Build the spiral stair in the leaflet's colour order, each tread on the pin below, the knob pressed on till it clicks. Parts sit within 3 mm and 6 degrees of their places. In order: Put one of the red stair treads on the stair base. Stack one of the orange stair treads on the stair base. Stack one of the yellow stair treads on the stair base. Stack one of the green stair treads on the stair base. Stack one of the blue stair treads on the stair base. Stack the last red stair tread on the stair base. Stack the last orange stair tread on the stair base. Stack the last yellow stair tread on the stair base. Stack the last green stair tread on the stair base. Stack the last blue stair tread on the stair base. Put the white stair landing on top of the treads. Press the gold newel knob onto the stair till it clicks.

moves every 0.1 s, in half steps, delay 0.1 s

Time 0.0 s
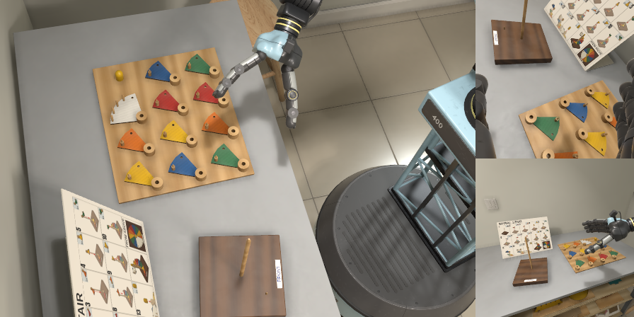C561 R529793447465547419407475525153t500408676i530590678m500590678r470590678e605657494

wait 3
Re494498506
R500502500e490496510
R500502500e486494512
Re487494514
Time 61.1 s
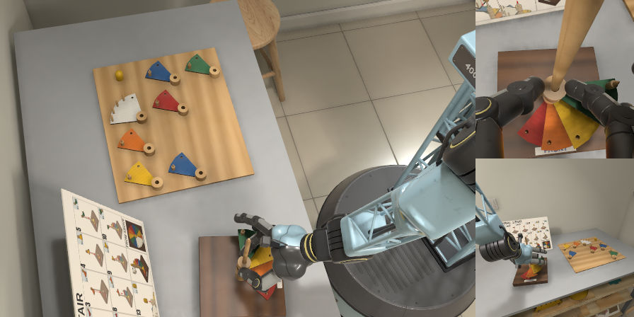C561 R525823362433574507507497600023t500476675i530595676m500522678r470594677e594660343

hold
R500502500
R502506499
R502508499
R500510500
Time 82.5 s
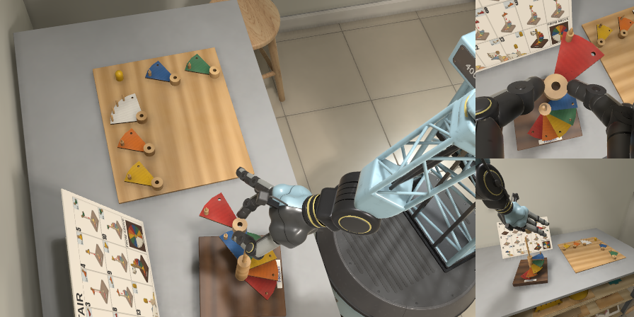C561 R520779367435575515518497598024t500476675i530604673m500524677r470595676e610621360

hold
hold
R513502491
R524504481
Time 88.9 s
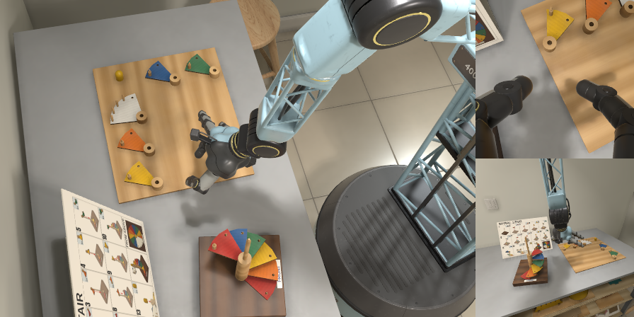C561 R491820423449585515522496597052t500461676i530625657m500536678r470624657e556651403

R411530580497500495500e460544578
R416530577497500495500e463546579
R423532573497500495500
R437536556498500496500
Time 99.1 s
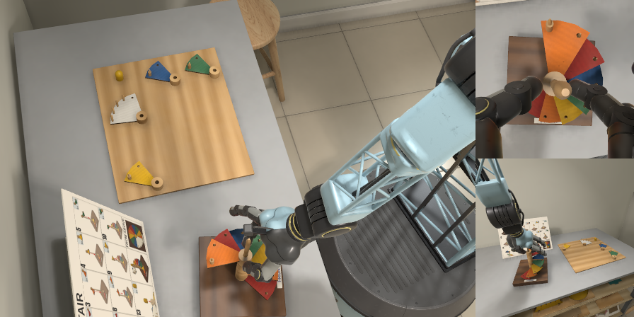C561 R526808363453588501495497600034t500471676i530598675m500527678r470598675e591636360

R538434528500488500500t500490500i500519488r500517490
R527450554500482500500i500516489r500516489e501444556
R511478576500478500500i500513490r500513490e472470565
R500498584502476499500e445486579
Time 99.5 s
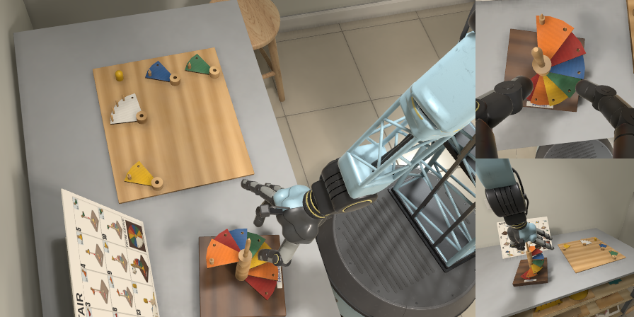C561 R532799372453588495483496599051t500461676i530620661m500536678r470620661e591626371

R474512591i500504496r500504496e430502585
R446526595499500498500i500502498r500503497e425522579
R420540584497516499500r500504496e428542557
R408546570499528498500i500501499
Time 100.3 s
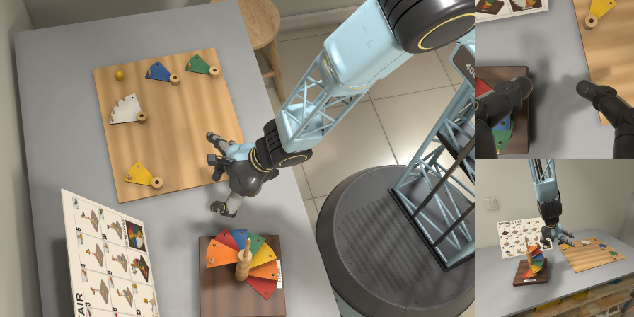C561 R502814404455589506508497600052t500461676i530624657m500536678r470621660e567642388

R401546556501538502500
R402546555501538502500
R406546553501536502500
R413548549503532501500
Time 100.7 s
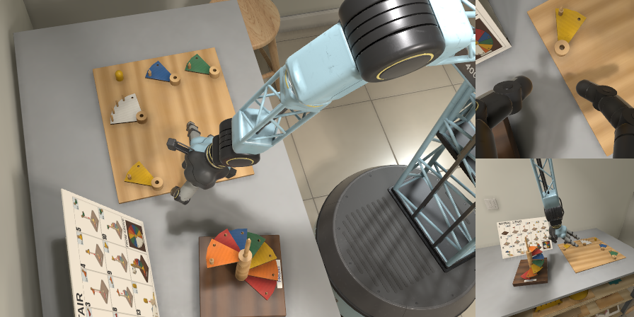C561 R482824416458589518534497594052t500461676i530624657m500536678r470621660e559659386

R431546537502526499500
R450546525501518502500
R474542514501510502500
R492538506
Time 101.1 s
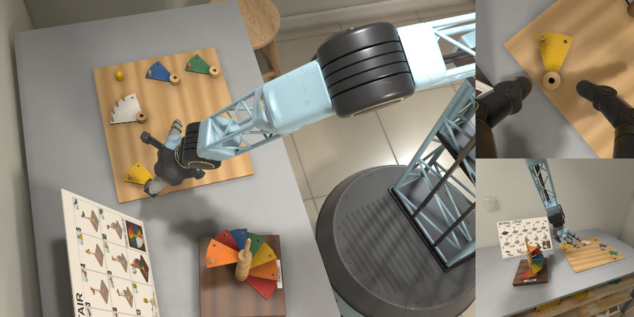C561 R471832422461589524547496588052t500461676i530624657m500536678r470621660e556672382

R499522498
hold
hold
hold
R500512500t500501500m500499500r500504497
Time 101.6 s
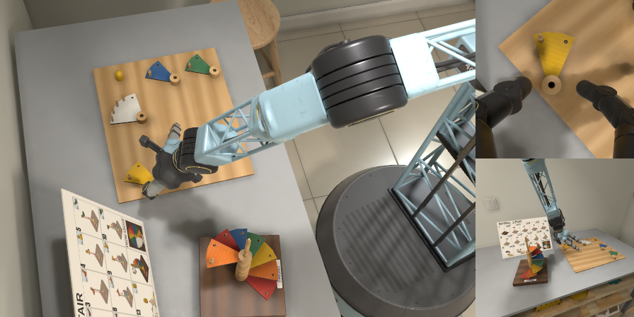C561 R471836423461589525547496588052t500461676i530624657m500536678r470621660e555678381

R500526500t500505500m500495500
R500536500
R500536500m500496500
R500532500t500504500m500496500
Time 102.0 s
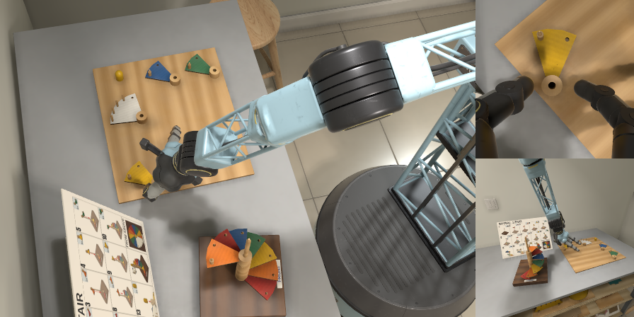C561 R470840422461589525547496588045t500464676i530624657m500533678r470624657e555681381

R501528502t500504500m500496500
R500520500t500504500m500496500
R500514500t500504500m500496500
Rt500504500m500496500
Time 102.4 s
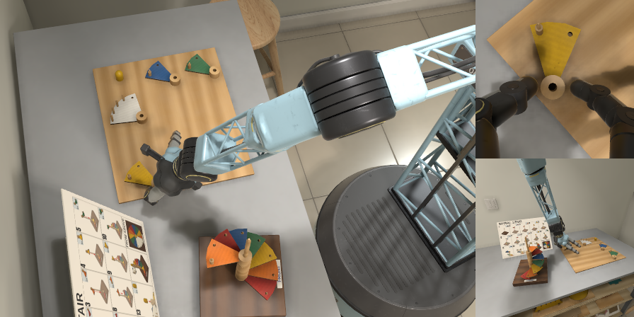C561 R470847422461589525547496588036t500469676i530624657m500528678r470625657e553687381

Rt500504500m500496500
Rt500504500m500496500
Rt500504500m500496500
Rt500504500m500496500
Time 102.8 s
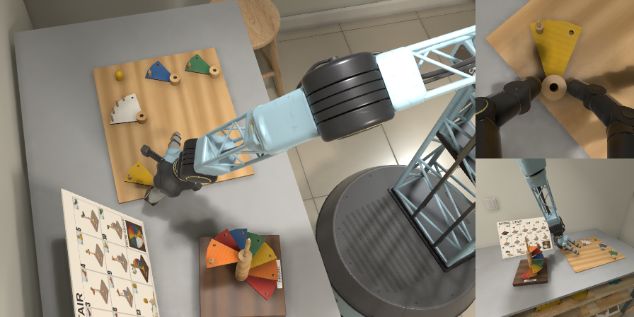C561 R470847422461589525547496588028t500473675i530624657m500523678r470625657e553688381

Rt500502500i500500501m500496499r500499500
Rt500506498i500495504m500489496r500495504
R500498500t500511496i500493506m500482493r500493506
R500482500t500512495i500492506m500481492r500492506
R502460499t500513496i500492506m500481493r500492506
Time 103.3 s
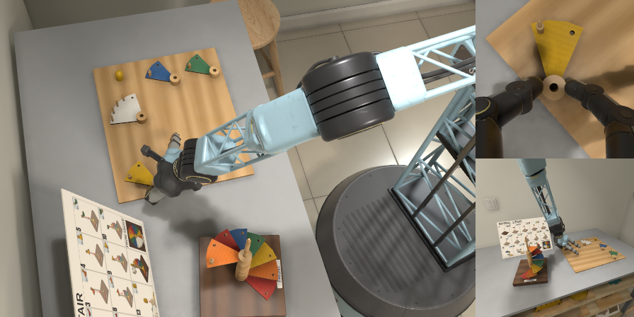C561 R470847422461589525547496588023t500475675i530619661m500521677r470619661e554686381

R505434493500496500500t500513496i500492506r500492506
R511418483500490500500i500492505r500492505
R525410466500482500500i500492505r500492505
R540412451500474500500i500492505r500492505
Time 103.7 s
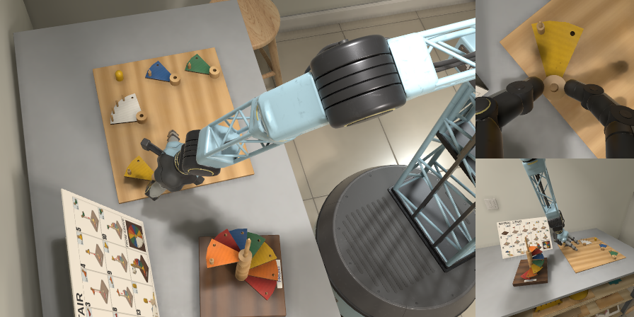C561 R472835421460589524544496590023t500475675i530611667m500521677r470610668e555675382

R548416438500468500500i500492505r500492505
R553420433500466500500i500492504r500492504e536400512
R553424430499466498500i500491504r500492504e540406510
R555424429499466498500e544410510
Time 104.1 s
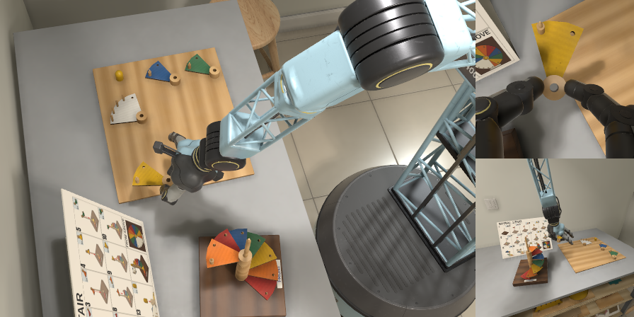C561 R482816407455588513521496598023t500475675i530600674m500521677r470599674e564649385

R555424429499468498500e546414514
R553424430500470500500
R552426429500472500500
R555426429499474498500
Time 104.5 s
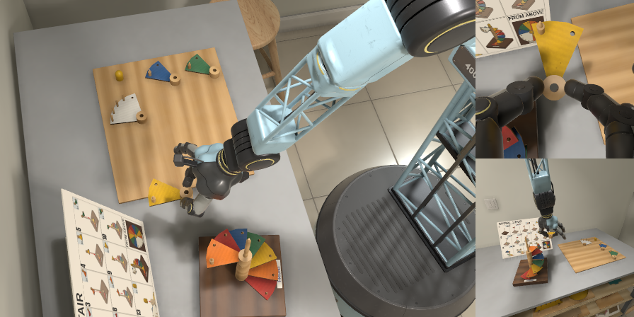C561 R492802394453588504501496600023t500475675i530595676m500521677r470595676e572636386

R556426431499474498500
R556426431499476498500
R554432432499476498500
R550442432499476498500
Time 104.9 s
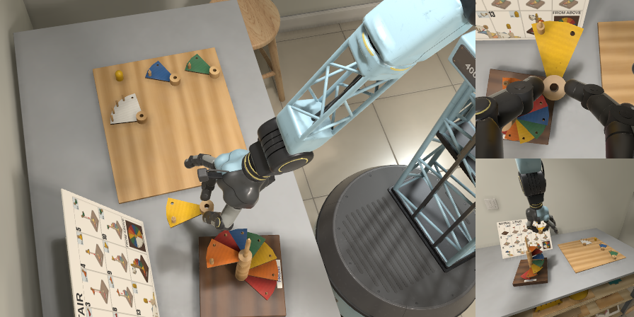C561 R505785378454588494481496598023t500475675i530595676m500521677r470595676e588618387

R543462441500476500500
R535480447500478500500
R528498455499482498500
R519506467499486498500
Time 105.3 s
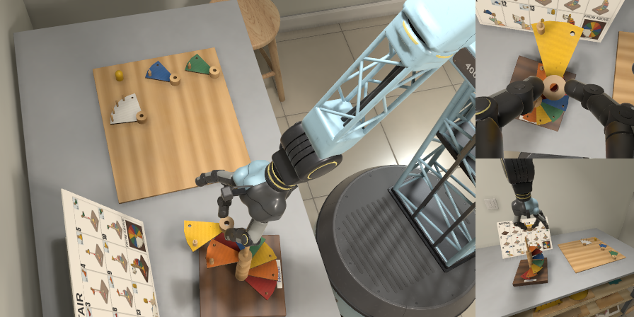C561 R513778367455588488466496594023t500475675i530595676m500521677r470595676e593613387

R509506486
R503502496500496500500
R500500500
R500500500
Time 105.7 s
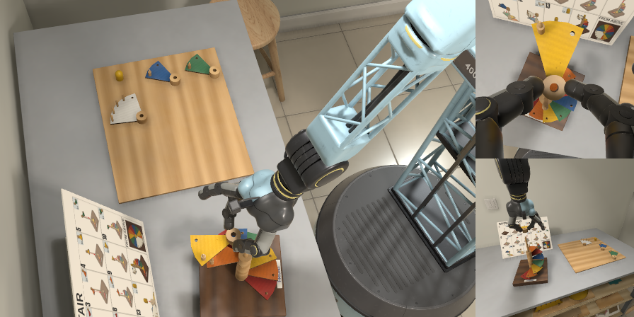C561 R516779362456589485460496592023t500475675i530595676m500521677r470595676e593613388

R503500501
R520502503500496500500
R537502505500494500500
R540502508500494500500
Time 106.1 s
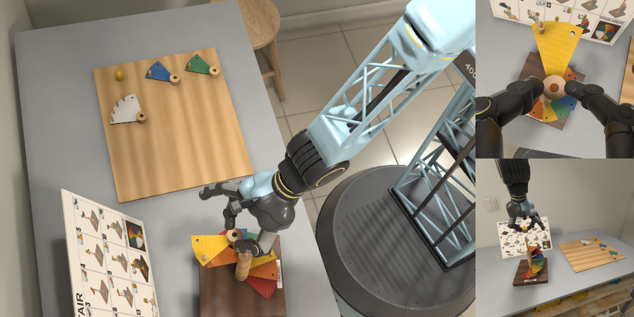C561 R517779362456589484459496591023t500475675i530595676m500521677r470595676e593612388

R535504506500494500500
R520510503e499500498
R507514501499498498500e493508495
R500516500e490512494
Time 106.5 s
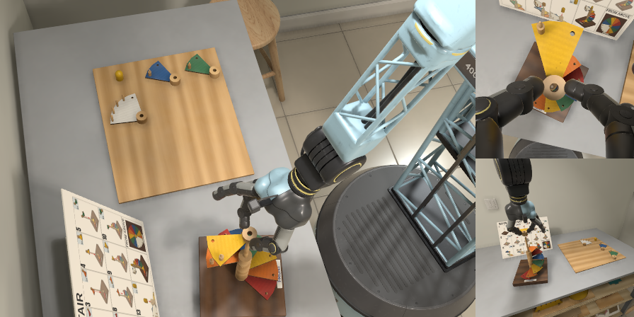C561 R524780363457589483456496589023t500475675i530595676m500521677r470595676e594612388

R498516501e488512495
R500518500e487514493
R500522500e486516491
R500532500e482524487
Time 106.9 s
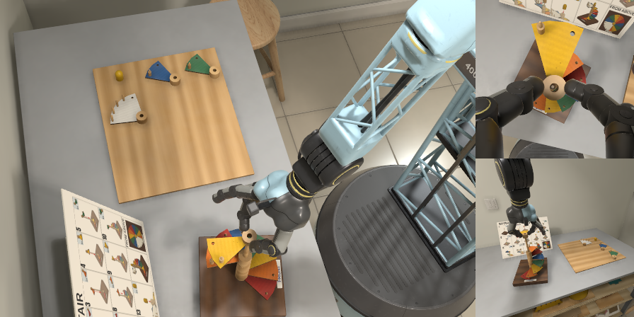C561 R524783363458589482455496589023t500475675i530595676m500521677r470595676e592614387

R500540500e477532483
R500552500e470540478
R500560500e466548475
R500556500e468546479
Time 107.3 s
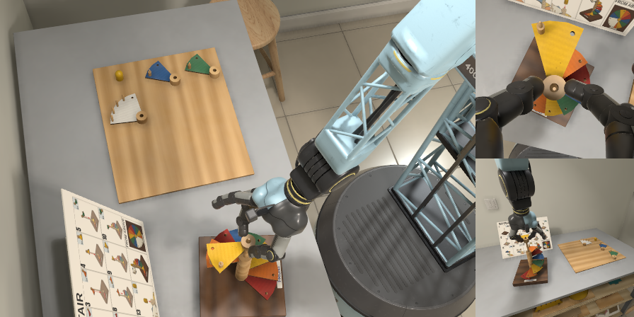C561 R524792363458589482455497589023t500475675i530595676m500521677r470595676e587620384

R501548502e474540482
R501534502e482530487
R503524501e488522491
R500512500e493512495
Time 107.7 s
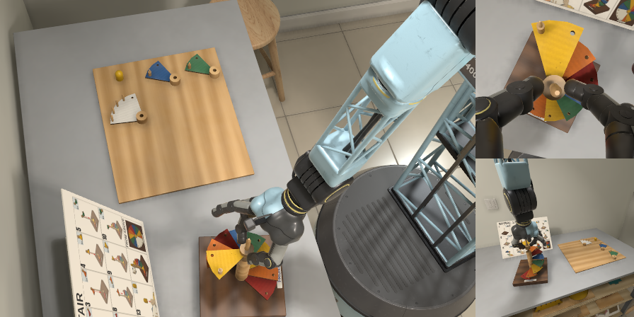C561 R524802363458589482455497589023t500475675i530595676m500521677r470595676e581629380

Re496504497
hold
hold
hold
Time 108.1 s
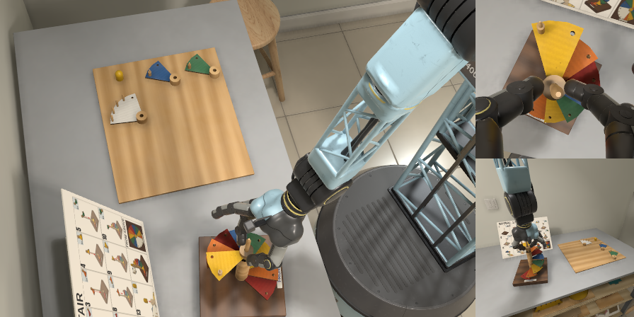C561 R524803363458589482455497589023t500475675i530595676m500521677r470595676e580630379

R501504502
R501508502
R499510503500498500500
R499510503501500502500
R500510500501504502500
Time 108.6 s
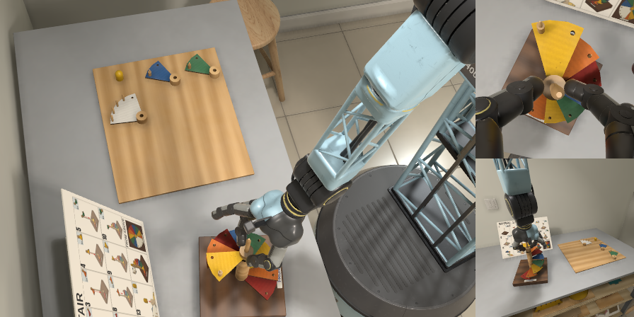C561 R524805363458589482455497589023t500475675i530595676m500521677r470595676e580631379

R500510500500510500500
R500510500
R499510503500506500500
hold
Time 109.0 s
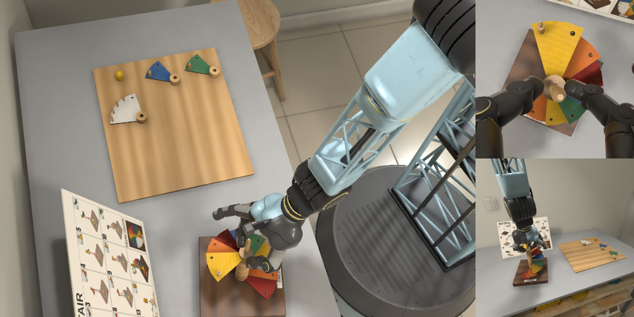C561 R524807363457589484459496591022t500475676i530595676m500521677r470595676e580633376

R500500500500500500500
hold
hold
hold
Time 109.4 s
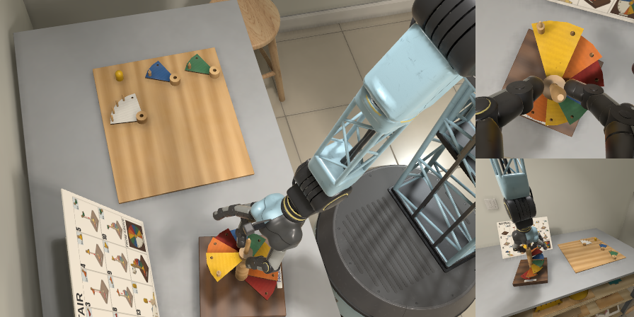C561 R524807363456589484459497591022t500475676i530595676m500521677r470595676e580633376

hold
hold
R501498502t500511496m500485495r500499500
Rt500504499m500494499
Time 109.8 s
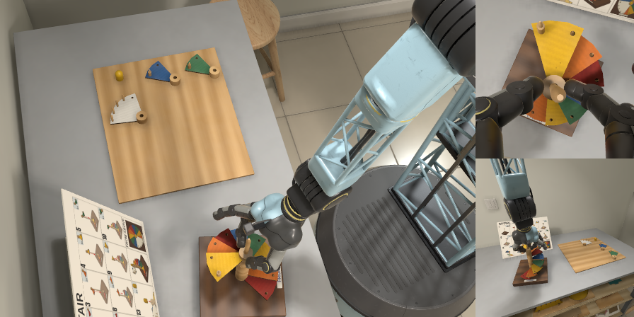C561 R524807363456589484459497591023t500475676i530595676m500521677r470595676e580633376

R499498503t500499500m500500499r500501500
R499496503m500500499r500501500
Rt500499500m500501500
R502494499m500501500
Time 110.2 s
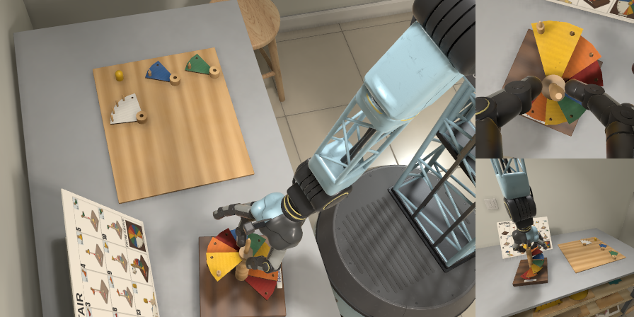C561 R524807363456589484459497591026t500473676i530595676m500522677r470596676e580633377

R508482502t500498499i500502499m500503500r500502499
R518468508t500494499i500510495m500507500r500509495
R528448526500496500500t500491500i500519490m500510500r500517490
R530438543500490500500t500490500i500518490m500511500r500519488
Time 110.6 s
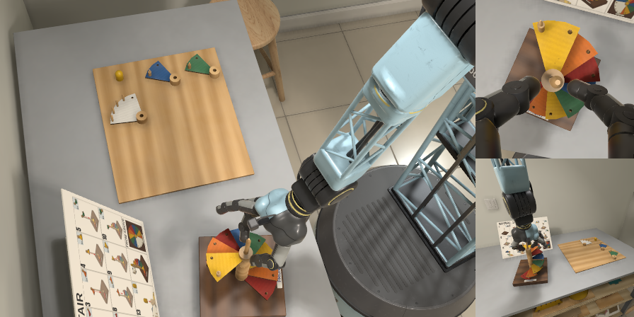C561 R528800366457589484459496591038t500468675i530605671m500528678r470604672e583627379

R514460568500486500500i500515490r500518488e498458567
R497492583500482500500i500511491e467486577
R486514596500486500500i500508493r500507494e447506587
R482522610499500498500i500506495r500503497e447514583
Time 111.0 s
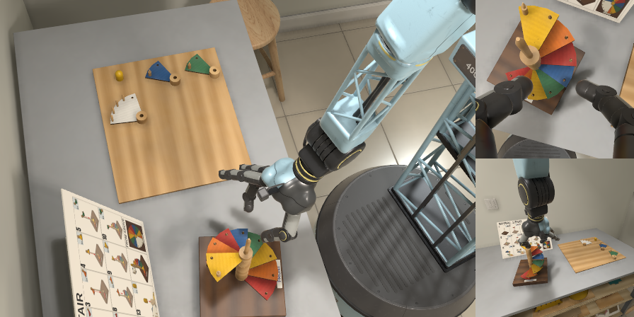C561 R528796381458588480449496586052t500461675i530621660m500536678r470622660e579622394

R480526620499516498500
R480528620499530498500r500502498
R479530618502540499500
R479530621502544499500
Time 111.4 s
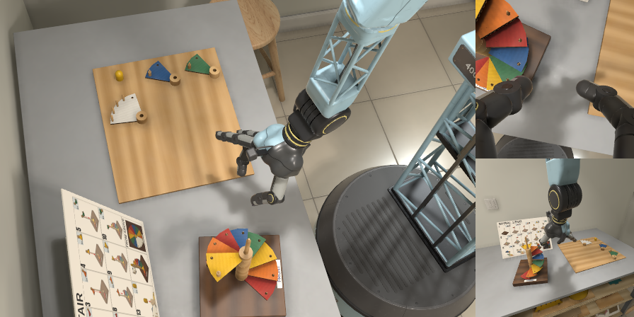C561 R524802406456589487466497594052t500461675i530625657m500536678r470624657e570626406

R480530620500546500500e468532524
R479530621500546500500e469532526
R478528619502546499500e470532528
R477528617502546499500
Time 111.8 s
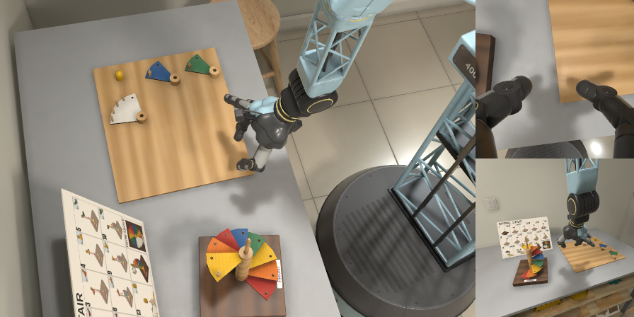C561 R521808428455589500494497600052t500461675i530625657m500536678r470624657e565631412

R479530618502546499500
R478530619503546501500
R477528617502546499500
R477528617502546499500e474538532
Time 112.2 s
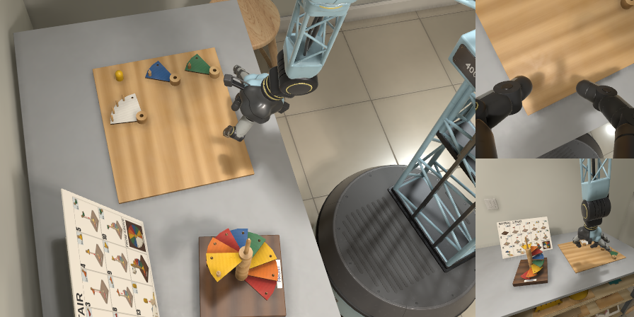C561 R515814456458589516531497595052t500461675i530625657m500536678r470624657e557640424

R478528619502546499500e476540531
R477528617500546500500e476542531
R477528617500544500500e476544531
R476528620502544499500e476548531
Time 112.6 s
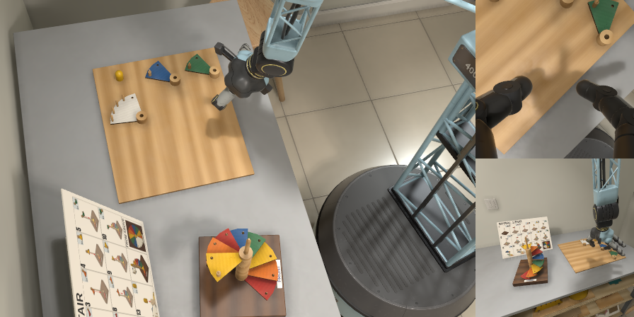C561 R511820481466590528560497580052t500461675i530625657m500536678r470624657e552648432

R476530615502544499500
R477530610502542499500
R480532597502538499500
R484536577500530500500
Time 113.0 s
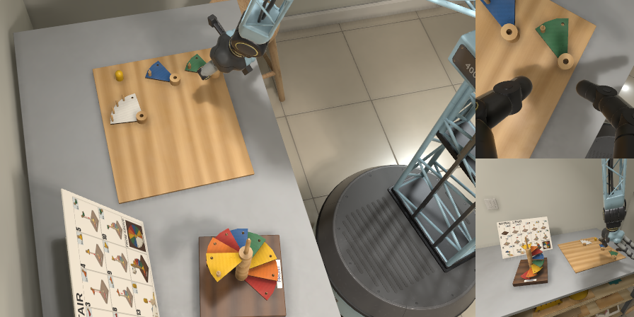C561 R507826502476590537579496561052t500461675i530625657m500536678r470624657e548656437

R489538551501520502500
R495538525
R501532506
hold
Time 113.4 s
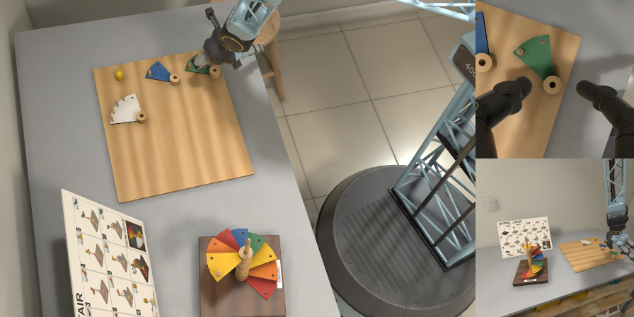C561 R505834512480590539586496551052t500461675i530625657m500536678r470624657e545667441

R502504499
hold
hold
R500510500500502500500t500502501m500498501
R503520501t500504501m500496501
